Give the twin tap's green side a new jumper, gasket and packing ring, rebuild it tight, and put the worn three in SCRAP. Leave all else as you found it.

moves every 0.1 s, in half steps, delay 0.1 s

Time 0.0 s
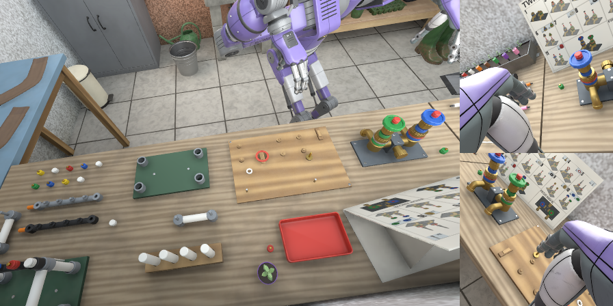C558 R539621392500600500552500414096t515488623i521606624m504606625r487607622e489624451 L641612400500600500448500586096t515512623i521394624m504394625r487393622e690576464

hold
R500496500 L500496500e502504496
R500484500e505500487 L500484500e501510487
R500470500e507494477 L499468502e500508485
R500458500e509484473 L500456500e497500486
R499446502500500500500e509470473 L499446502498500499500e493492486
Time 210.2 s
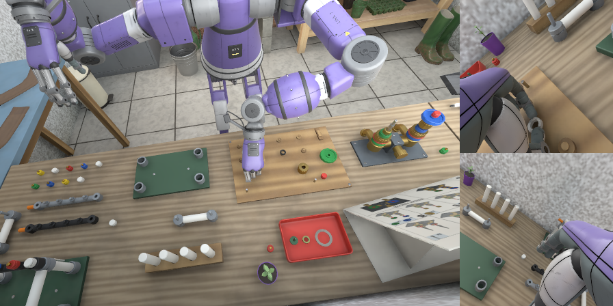C558 R396588361500600500514500401096t515488623i521606624m504606625r487607622e372600422 L503668334500600500505500600006t518469607i518439608m506456568r490460560e575596370

Lm500500497r500499497
hold
Lm500500497
L500500500m500499498r500499499
L500494500
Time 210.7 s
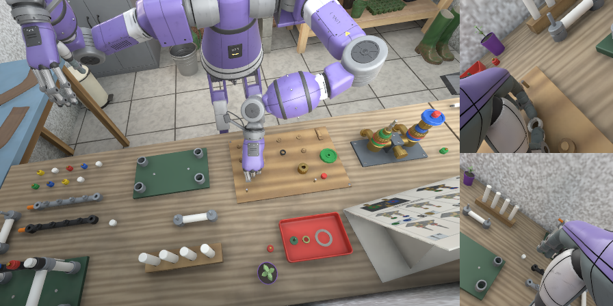C558 R396588361500600500514500401096t515488623i521606624m504606625r487607622e372600422 L503668334500600500505500600006t518469607i518439608m506456564r490459557e575596370

L502486501
L504476500498500499500m500499499r500499499
L513472501
L533470505
L557470508e553470524
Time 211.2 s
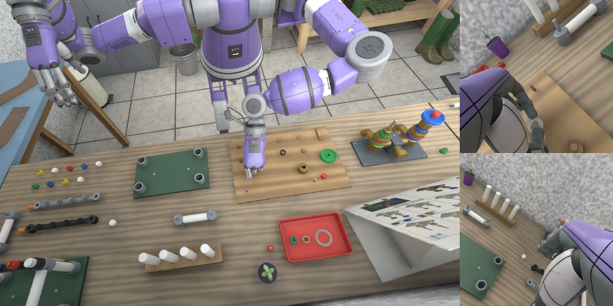C558 R396588361500600500514500401096t515488623i521606624m504606625r487607622e372600422 L505664334500600499505501600007t518469607i518439608m506455562r490457555e577594371

L582466512e575464539
L596460513e588460555
L602460516e589464567
L603458516e587464577
L603460516e580468585
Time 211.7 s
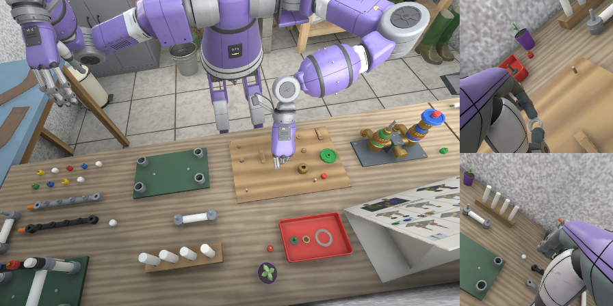C558 R396588361500600500514500401096t515488623i521606624m504606625r487607622e373600422 L527654338500600499505501600007t518469607i518439608m506455562r490457555e596585382

L602458514e573468590
L602460514e565474596
L604460515e556482601
L604458515e548482604
L606458515
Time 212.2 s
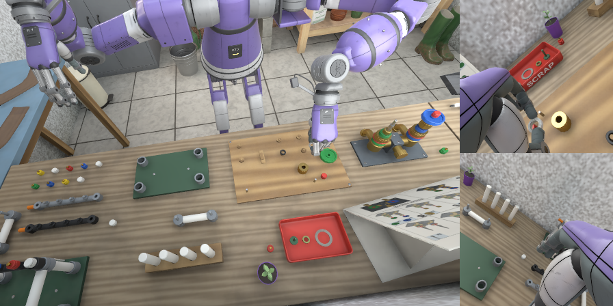C558 R396588361501600500514500401096t515488623i521606624m504606625r487607622e372600422 L553643342500600499505501600007t518469607i518439608m506455562r490457555e614578406

L602460516
L602458514
L604458515
L604458515
L603460516
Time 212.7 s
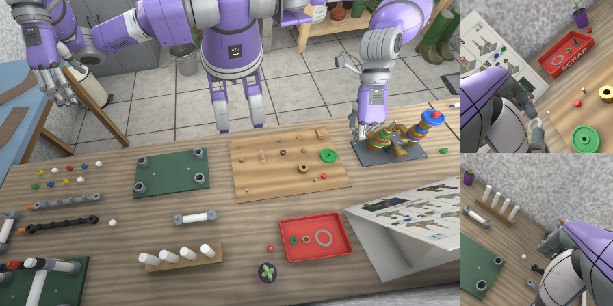C558 R396588361501600500514500401096t515488623i521606624m504606625r487607622e372600422 L580633346500600499504501600007t518469607i518439608m506455562r490457555e621578432

L600462515
L594462513
L578472510
L553494509
L531510504
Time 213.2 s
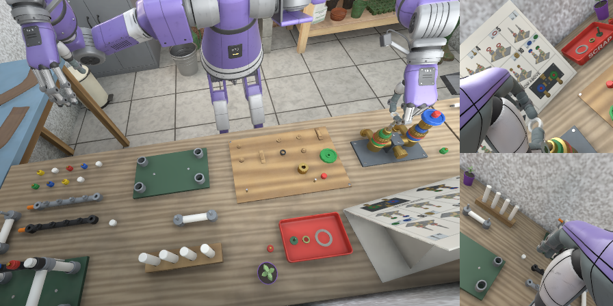C558 R396588361500600500514500401096t515488623i521606624m504606625r487607622e372600422 L603624349500600499505501600007t518469607i518439608m506455562r490457555e622581445

L513512501
L504506500
hold
hold
L500514500
L500526500
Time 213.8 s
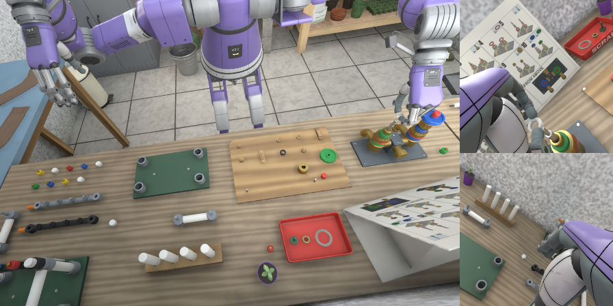C558 R396588361500600500514500401096t515488623i521606624m504606625r487607622e372600422 L605626349500600499505501600007t518469607i518439608m506455562r490457555e622581447

L500536500t500496498i501506497
L500538500
L500538500
L500536500
L500534500i501505497
